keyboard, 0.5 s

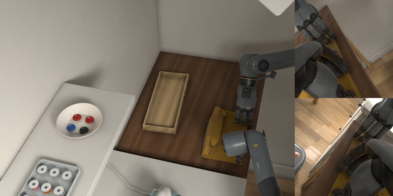R 296 1259 1094, 0 100 0, -29 0 -96, 34, tips 17 21 123, 26 72 125, 6 72 124, -15 72 121. L 241 1258 916, 1 100 1, -29 1 -96, 34, tips 17 -21 124, 26 -72 125, 6 -72 124, -15 -72 121. Base. Camera 1275, -5 71 70, 100 8 0

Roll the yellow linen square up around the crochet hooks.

R> a1 s2 x10 thumb 0 5 0 index 0 -5 0 middle 0 -6 0 ring 0 -5 0 L> d1 w3 x12 thumb -1 -6 0 index -1 5 0 middle 0 4 1 ring 0 5 0
